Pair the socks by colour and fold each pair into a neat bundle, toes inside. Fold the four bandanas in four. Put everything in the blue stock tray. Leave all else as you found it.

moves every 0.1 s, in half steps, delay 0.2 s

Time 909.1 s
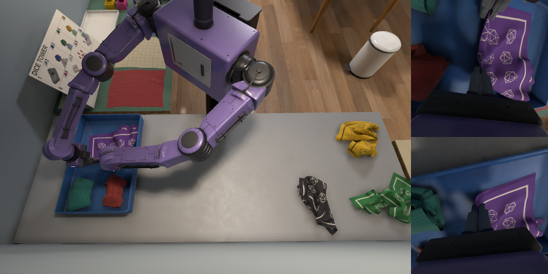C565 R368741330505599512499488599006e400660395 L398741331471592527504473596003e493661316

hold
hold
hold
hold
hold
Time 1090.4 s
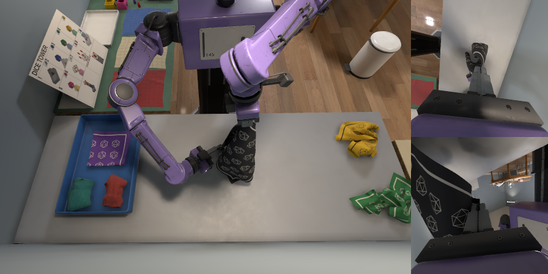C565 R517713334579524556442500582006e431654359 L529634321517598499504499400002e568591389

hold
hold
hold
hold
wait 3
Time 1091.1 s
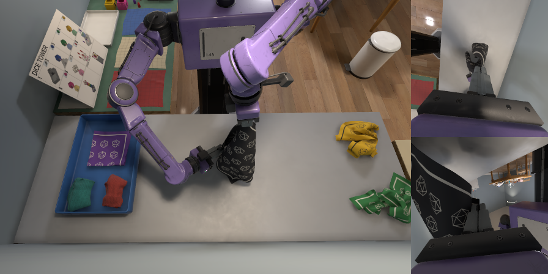C565 R517713334579524556442500582006e431654359 L529634321517598499504499400002e568591389

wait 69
R499498498
R492496496498504504500 L503500501499500503500
R483492493496508505500 L504500502
R469488490494512512500 L509500506500502507500
R459482487491516516500 L511500509500502510500
R449476487488518521500 L515502511502502513500
R446472489486520522500 L519502514500502514500
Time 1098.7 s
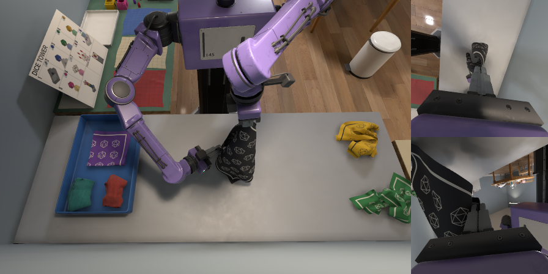C565 R514712333581529552446500584006e426649361 L530634321515599499503499400002e572590389

R443468491487522524500 L522504514501500516500
R443466495489522522500 L523504518501502516500
R442464501490522524500 L524506520503502518500
R441462509489522527500 L526508521501502519500
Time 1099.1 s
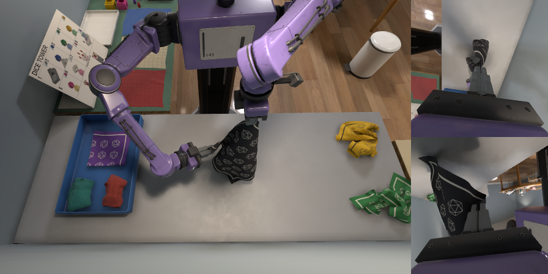C565 R505707331582542540456500590006e415639367 L533635323507600500503499400002e580588391

R440458515489522530500 L530512523500502522500e574494519
R439454521490522531500 L533516526502502523500
R442450525491522533500 L535520529502502523500
R444448529490520534500 L535522529503502525500
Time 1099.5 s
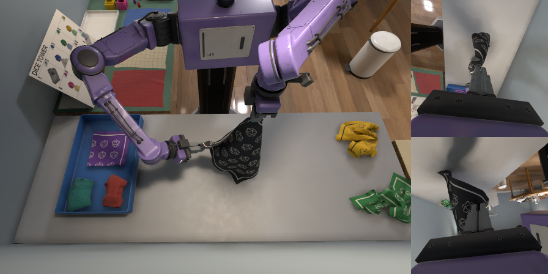C565 R496701332579556526468500595006e406629378 L537637326496600500501500400002e592587393

R448444531491520536500 L535522529500502524500
R453442530493518536500 L532522529500504524500
R462438529496518537500 L531522530500504522500
R468436527498516536500 L527522532502504520500
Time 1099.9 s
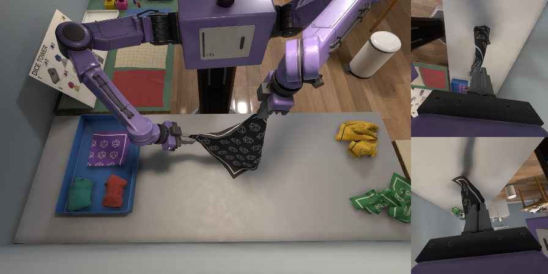C565 R486693337569571513480501598006e399619391 L543640331482598501500501400002e606589397

R474432525499516537500e514430551 L526520531501502519500
R477428526499516537500e520428550 L526520531501502519500
R478422528499514540500e520436547 L524520532501502519500
R481416528499514540500e520446542 L524520532501502519500
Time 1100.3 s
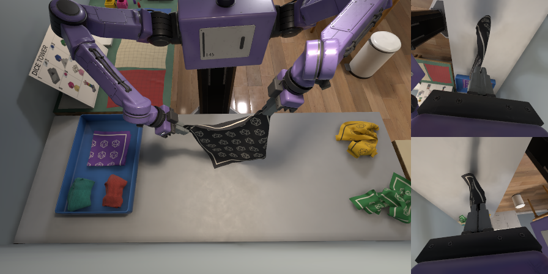C565 R481682341555583506490500599006e400609400 L547644336471596501498501400002e617593401

R483410529500514542500e521456534 L524522535500502517500
R485408527500514542500e518466522 L523522533500502517500
R488408528500512542500e521468512 L520520532500502514500
R491410526500510539500e524468503 L518518529500502514500
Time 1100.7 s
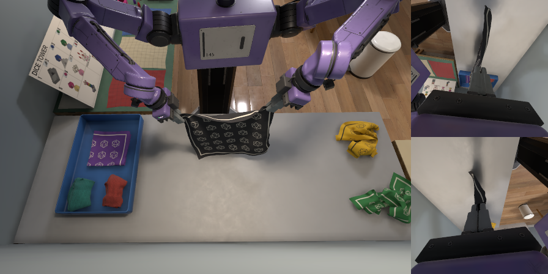C565 R478668346536593501498500600006e403601407 L551647341461592502497500400002e627598406

R496422522501508533500e529468499 L514516527501502512500
R498438518502506528500e529470497 L510512522
R500460510 L506508513501500504500
R499480506
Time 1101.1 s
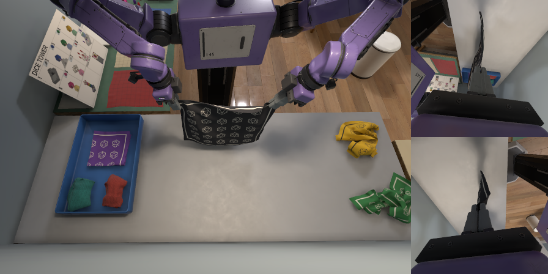C565 R477655350516599499504501600006e407596407 L554650346454589502495500400002e634603410

hold
hold
L498500501
hold
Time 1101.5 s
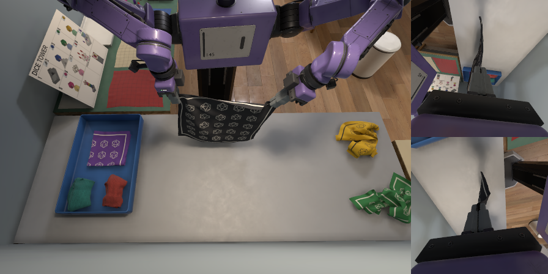C565 R477651351511599499505500600006e408595407 L555651347453588502495500400002e634603410

hold
hold
hold
hold
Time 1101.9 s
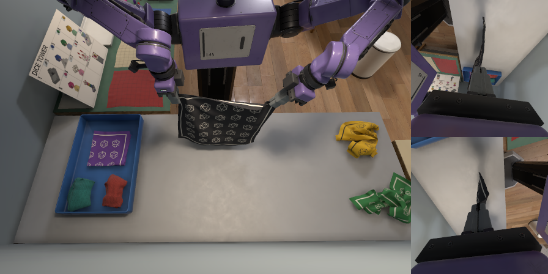C565 R477651351511599500505500600006e408595407 L555651347453588502496500400002e634603410

hold
hold
hold
hold
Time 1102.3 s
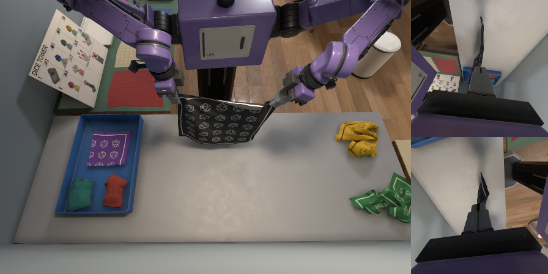C565 R477651351511599500505500600006e408595407 L554651347453588502496500400002e634603410

hold
hold
hold
hold
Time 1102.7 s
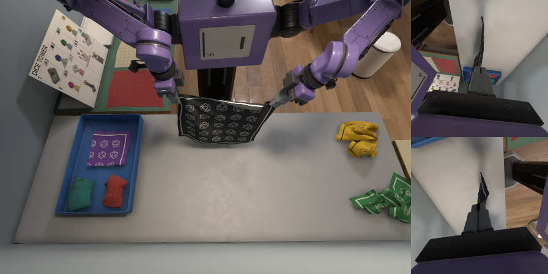C565 R477651351511599500505500600006e408595407 L554651347453588502496500400002e634603410

hold
hold
hold
hold
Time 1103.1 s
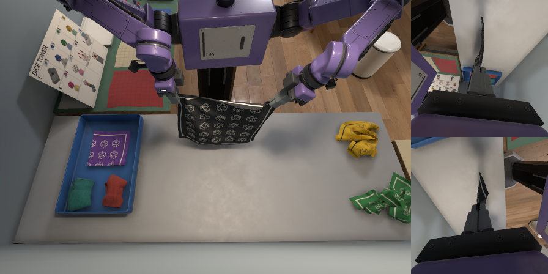C565 R477651351511599500505500600006e408595407 L554651347453588502496500400002e634603410

hold
hold
hold
hold
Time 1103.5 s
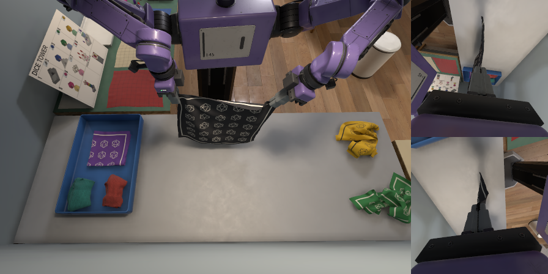C565 R477651351511599500505500600006e408595407 L554651347453588502496500400002e634603410

hold
hold
hold
hold
hold
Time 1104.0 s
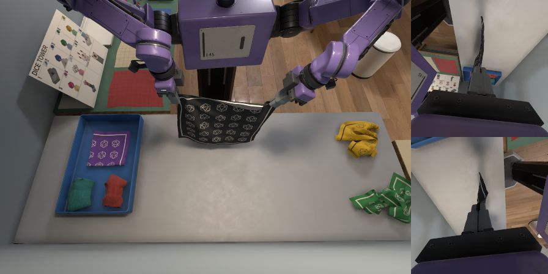C565 R477651351511599500505500600006e408595407 L554651347453588502496500400002e634603410

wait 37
R499512506e493512493 L502512506
R500526510499500503500e483524485 L502526510
R500544514e475536478 L503544515
R499554513499500503500e475542474 L502554513
R499562506e476546468 L502562506
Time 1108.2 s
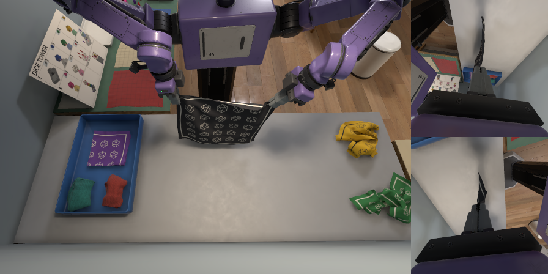C565 R477654352510600499505500600006e406598405 L555654348453588502496500400002e636605411

R498564494e479546463 L501564494
R499562474e487548453 L498562472499500498500
R497558453e497540451 L497558453
R497554439e507530451 L497554439499500496500
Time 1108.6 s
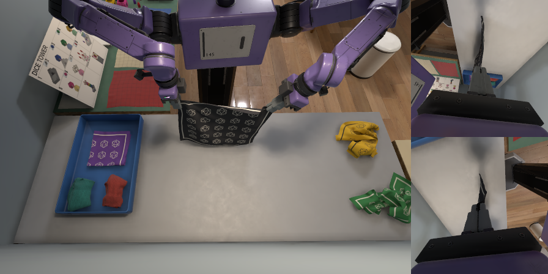C565 R477664352509600500505500600006e403605400 L555664348453588502495500400002e637607409

R496550435e514518456 L498552433
R498548433498500501500e520508459 L498548433499500496500
R496544435e525502463 L499544435
R498542433 L498542433498500497500
